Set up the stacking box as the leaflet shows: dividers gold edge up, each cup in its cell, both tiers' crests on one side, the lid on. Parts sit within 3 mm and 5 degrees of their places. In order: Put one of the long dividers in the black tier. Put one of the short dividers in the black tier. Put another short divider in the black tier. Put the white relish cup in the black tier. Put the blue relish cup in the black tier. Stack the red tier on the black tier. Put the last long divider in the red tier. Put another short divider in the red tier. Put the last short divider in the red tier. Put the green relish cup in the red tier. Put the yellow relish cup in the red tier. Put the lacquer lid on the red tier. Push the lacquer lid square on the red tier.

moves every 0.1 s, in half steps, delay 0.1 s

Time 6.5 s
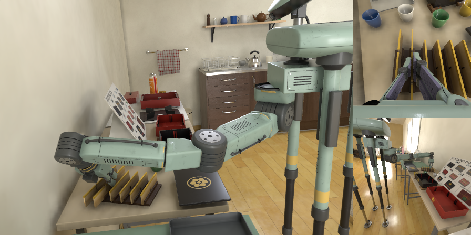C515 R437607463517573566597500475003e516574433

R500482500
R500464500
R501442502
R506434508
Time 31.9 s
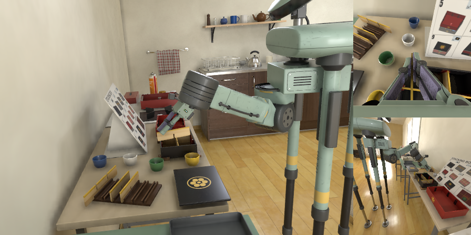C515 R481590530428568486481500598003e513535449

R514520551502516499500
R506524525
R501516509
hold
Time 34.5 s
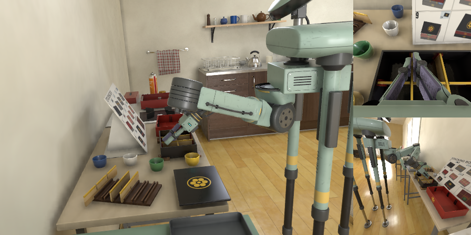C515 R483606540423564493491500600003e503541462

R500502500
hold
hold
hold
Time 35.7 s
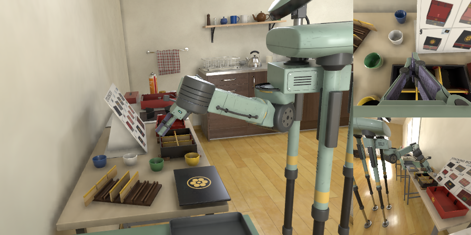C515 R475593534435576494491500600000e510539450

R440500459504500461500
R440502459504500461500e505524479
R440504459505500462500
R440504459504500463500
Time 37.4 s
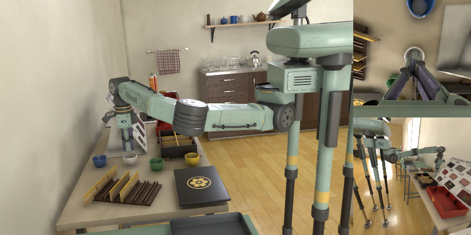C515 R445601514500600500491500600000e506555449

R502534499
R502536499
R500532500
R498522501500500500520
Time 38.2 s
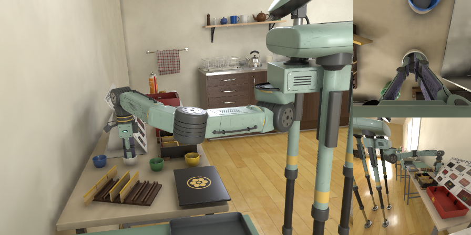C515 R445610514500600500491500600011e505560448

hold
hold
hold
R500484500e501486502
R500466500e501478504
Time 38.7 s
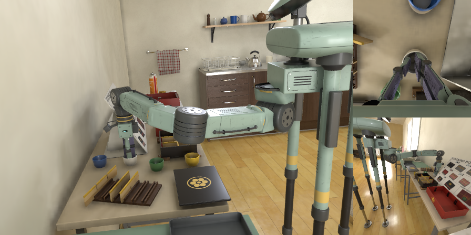C515 R445610514500600500491500600017e505560448

R500446500e502470506
R504438502500496500500e501466509
R524434510500486500500e507464503
R550442519500474500500e513466494
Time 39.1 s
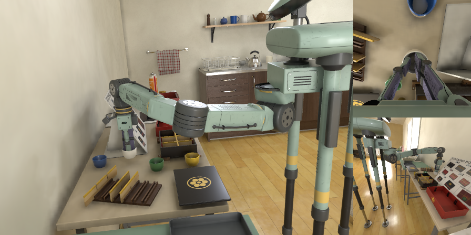C515 R445600514500600500490500599017e506554449

R569458525500466500500e517472486
R578476528500466500500e517476486
R583490532499466498500e517480486
R585496534500464497500e515482487
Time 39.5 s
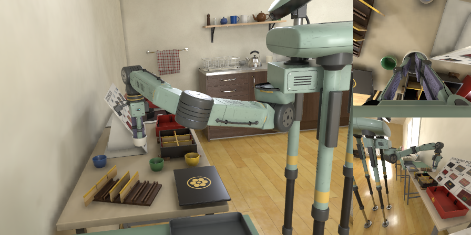C515 R458591519499600500469500595017e509548446

R583500532502464499500e513484491
R583504532502464499500e513480494
R576508528500470497500
R562512522500476497500
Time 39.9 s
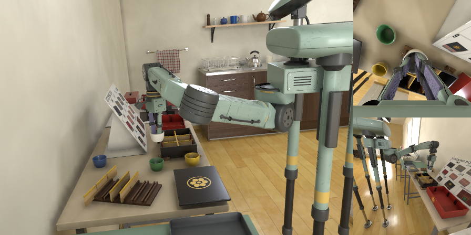C515 R476591526499600500445500584017e512544444

R540518516500484497500
R519522509
R505516504
R503506500500500500500
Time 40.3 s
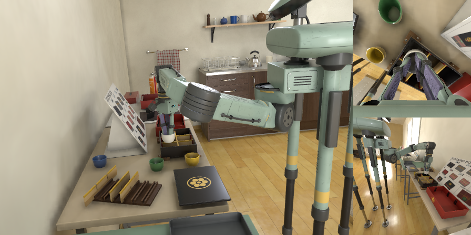C515 R485594529500600500435500576017e513543444

hold
hold
hold
R497504500
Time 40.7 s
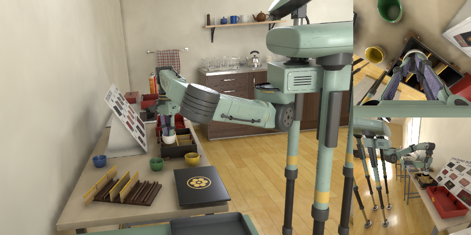C515 R486595529500600500435500576017e512544444

R496510498
R499516498
R500518500
R500522500e500504497
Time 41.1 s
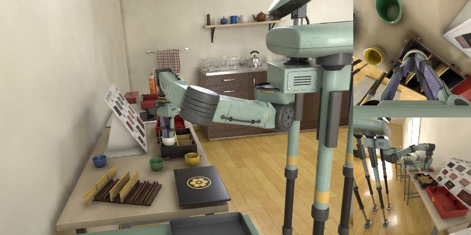C515 R486598529500600500435500576017e512545443

R500526500
R500530500
R500528500
R500526500
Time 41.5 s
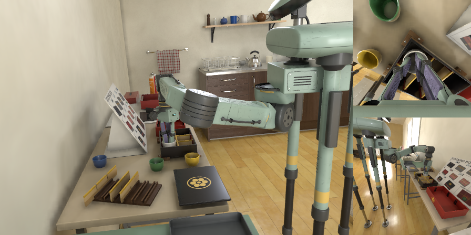C515 R485603529500600500435500576017e512547443

R500524500
R500516500
R500510500
hold
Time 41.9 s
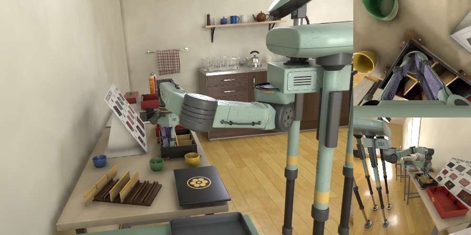C515 R485608529500600500435500576017e511550443

hold
R500502500500500500490
R500502500500500500490
R500502500500500500490
R500502500500500500492
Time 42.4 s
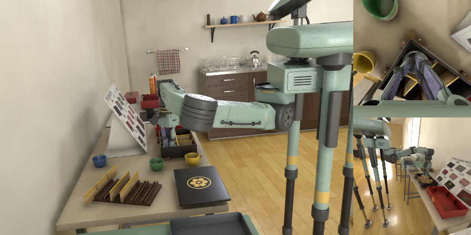C515 R485608529500600500435500576014e511550443

R500500500500500500490
hold
hold
hold
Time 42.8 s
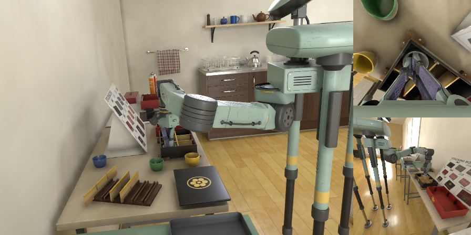C515 R485608529500600500435500576000e511550443

hold
hold
R500482500e504486499
R499462498e507478500
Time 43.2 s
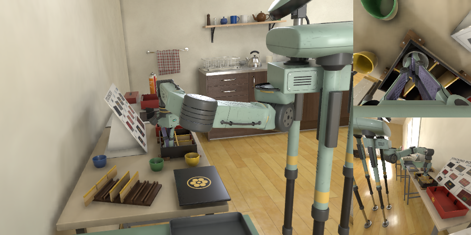C515 R485608529500600500435500576000e511550443

R495442496500498500500e508472501
R484432491500494500500e510470500
R458438478500482500500e510472500
R430450463500468500500e509480499
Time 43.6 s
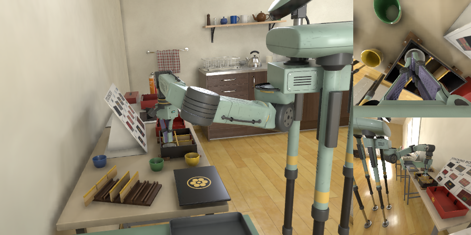C515 R484597528500600500434500575000e513544443

R414468458500462500500e504488502
R407482458500462500500e499490508
R402490461500460500500e490496517
R401494467498460501500e481498525
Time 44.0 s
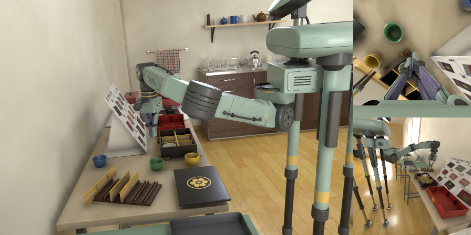C515 R467589520500600500417500556000e514541444

R397500475498460501500e474502536
R395502483500462503500e469502546
R397506492500462503500e464506557
R397508499500462503500e459510568
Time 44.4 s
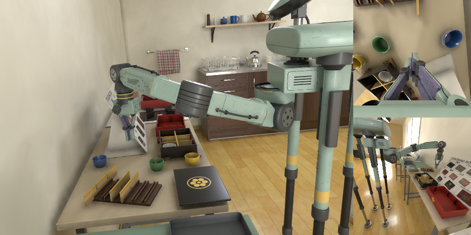C515 R446589514501600500405501530000e508542451

R399514505500462503500e456516577
R401522508498462504500e456520587
R416536510498468504500e465528576
R434548510500476503500e471532564
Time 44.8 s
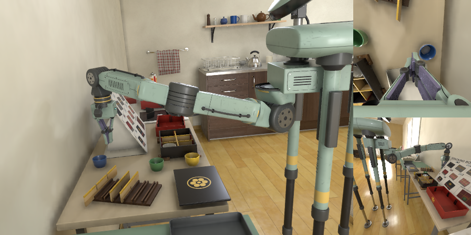C515 R424591514501600500400501503000e499545467

R462548505500486503500
R485538503
R497520502
hold
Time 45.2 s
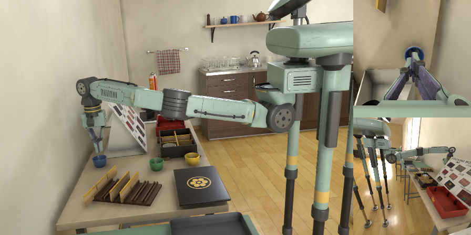C515 R415600516500600500400500491000e495551476

R500502500
hold
hold
hold
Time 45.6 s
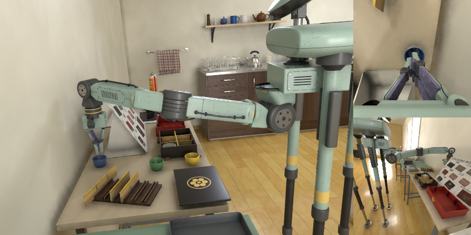C515 R415601516500600500400500491000e495551475

R500512500
R502524499
R502534499
R502536499
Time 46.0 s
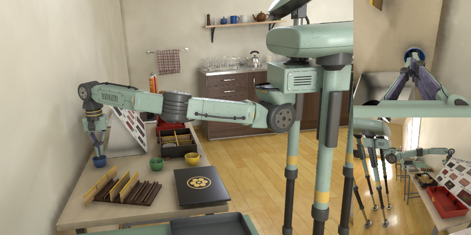C515 R415604515500600500400500491000e495552474

R500532500
R500522500500500500520
R500512500
hold
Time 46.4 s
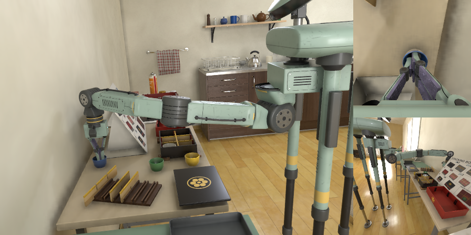C515 R415610516500600500400500491001e495555473

hold
hold
R500502500
hold
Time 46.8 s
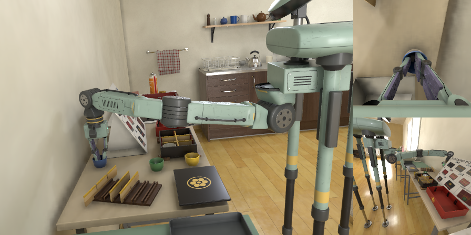C515 R415610515500600500400500491017e495556473

hold
R500484500
R500466500e501478509
R503444500e504466509
R512434499500502500500
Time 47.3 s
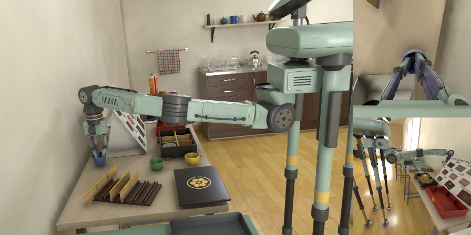C515 R415606515500600500400500491017e495554474

R540438499500506500500
R573450496500512500500
R595464492499516498500e542464417
R604476495499516498500e544470420
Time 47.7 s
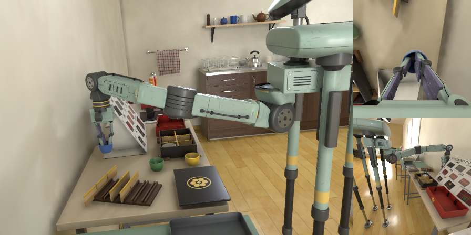C515 R426594515499600500400499497017e499547466

R606488501500516497500e544478427
R608492505500518497500e543484436
R608494512500518497500e539486448
R607496520500518497500e533488460
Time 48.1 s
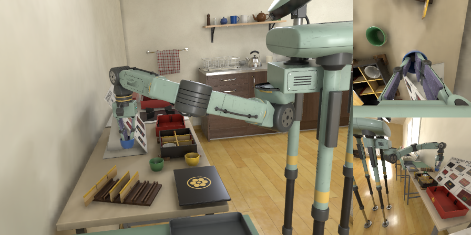C515 R449591515499600499400499510017e509541451

R603500533500518497500e523490474
R600500542500518497500e514492485
R595500556500518497500e503492500
R585500565500518497500e493490517
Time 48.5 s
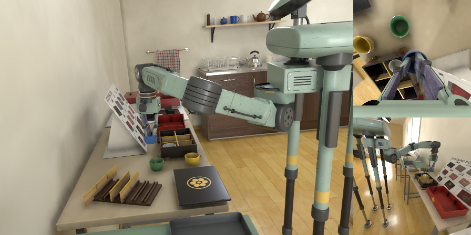C515 R470591522499600499403499522017e514539444

R577502575500518497500e473508531
R573500583500518497500e457524547
R561500587500518497500e458512559
R558502594502518499500
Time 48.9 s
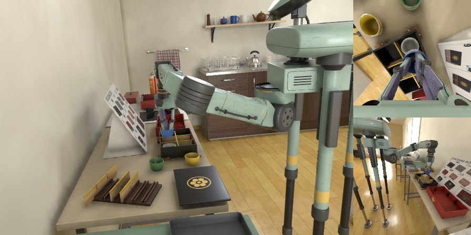C515 R486591539499600500406500535017e510539450

R551502594500518500500
R548504593502518499500e468492583
R540508585502514499500e475492579
R533512572502510499500e481498567
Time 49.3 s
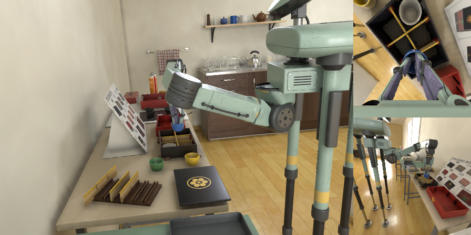C515 R497591558500600499412500547017e502538466

R520518547
R509520523
R503514508
hold
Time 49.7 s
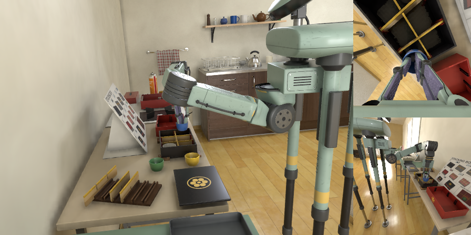C515 R501595567500600500413500550017e499539477

hold
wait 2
R498502501
R498508501
R497514500
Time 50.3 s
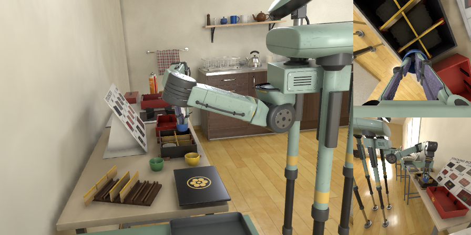C515 R501596567500600500413500550017e499539477

R500518500
R500522500
R500526500
R500528500
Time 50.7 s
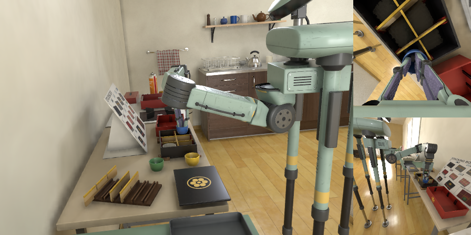C515 R500599567500600500413500549017e498541477

R500528500e497506500
R500526500
R500524500
R500518500500502500500
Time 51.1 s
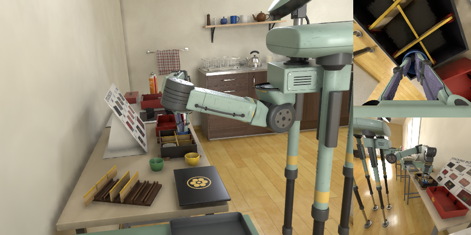C515 R500605567500600500413500549017e497543477

R500510500
hold
hold
R500500500500500500490
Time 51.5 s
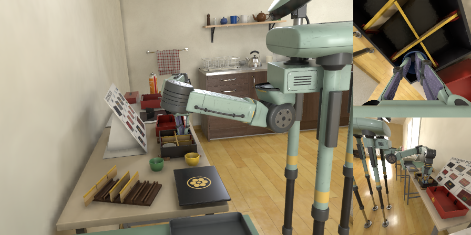C515 R500608567500600500414500550017e497545477

R500500500500500500490
R500502500500500500490
R500502500500500500492
R500500500500500500490
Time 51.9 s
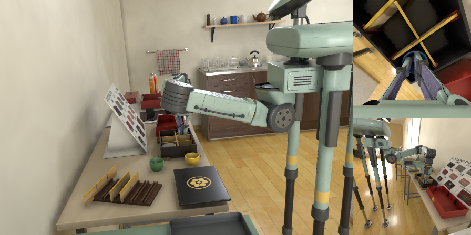C515 R500608567500600500414500550007e497545477

hold
hold
hold
hold
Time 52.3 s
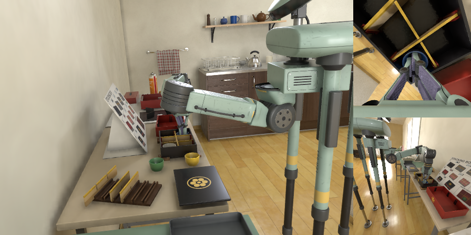C515 R500608567500600500414500550000e497545477

hold
R500482500
R500462500500500500524
R498444504500502503500e509470509
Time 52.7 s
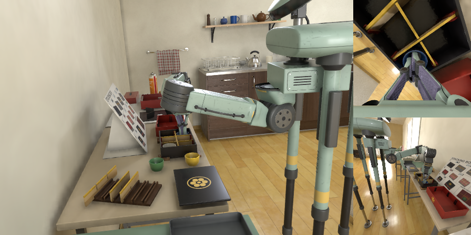C515 R500606567500600500414500550000e497545477

R496436515496504505500
R488440535492512513500e496484554
R480456555488522518500e491494582
R477472568486526522500
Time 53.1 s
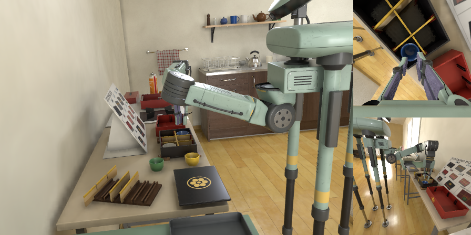C515 R499593572493600497417496556024e498539482

R476480570486526525500
R476486570487526526500
R474492572487526526500e516480586
R474494572486528525500e520482584
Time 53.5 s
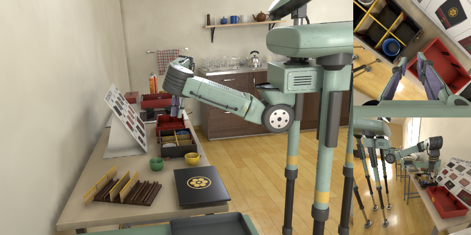C515 R493589587475596489431490571024e498536502

R474494572486528525500e522488580
R474496574487528526500e523494579
R473500577487528526500e524498576
R472500576487528526500e526500572
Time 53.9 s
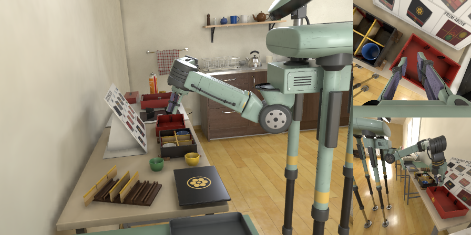C515 R488588602456589486448488585024e503533519

R474500574488528525500e527504567
R474500574488528525500e528508564
R474500574488528525500e528508561
R474502574487528526500e530510560
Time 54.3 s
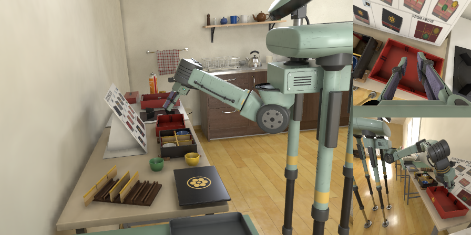C515 R483587618439578488468490594024e509534534

R474504574487528526500
R475508576487528526500
R474512574488528525500
R477524565490524521500
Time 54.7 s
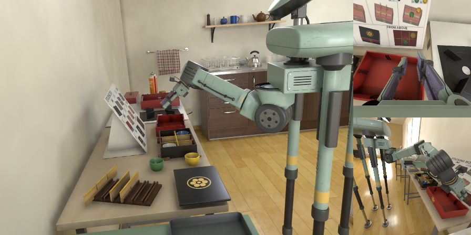C515 R477588634424565493488496599024e515538547

R482534554491518516500
R490540534494510509500e513526525
R495536513e505514511
R498522501501502502500
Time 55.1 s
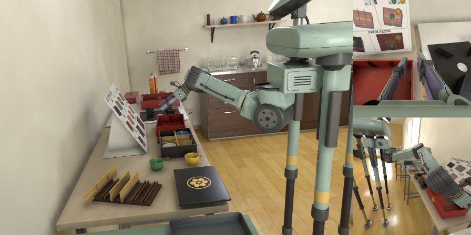C515 R474595643418558498498501600024e519544555

hold
hold
hold
hold
R497516500
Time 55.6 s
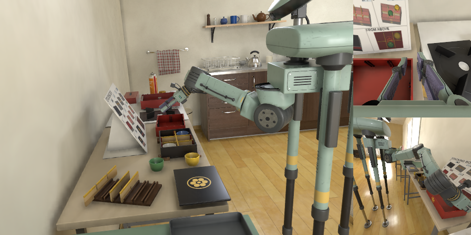C515 R474596643418557499498500600024e519545555

R497532500
R497546500
R500548500
R500544500
